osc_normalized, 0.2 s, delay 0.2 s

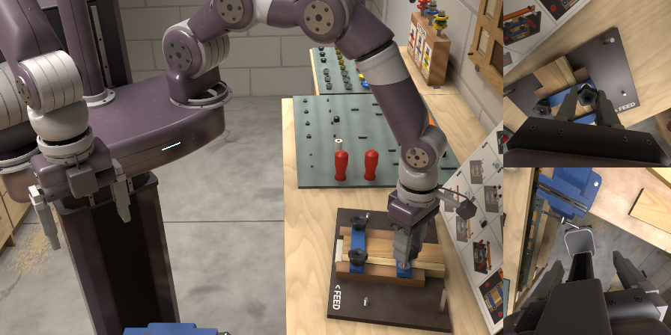R 321 -138 1162, 0 0 -100, 0 -100 0, 94. L 480 382 954, 0 0 -100, 16 -99 0, 35. Base. Camera 957 -245 1630, -72 44 -54, 55 84 -4

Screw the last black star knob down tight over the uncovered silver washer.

[0.000, 0.000, 0.000, 0.000, 0.000, 0.000, -1.00, -0.007, 0.004, -0.036, 0.011, 0.008, 0.013, 0.47, 0.000, 0.000, 0.000]
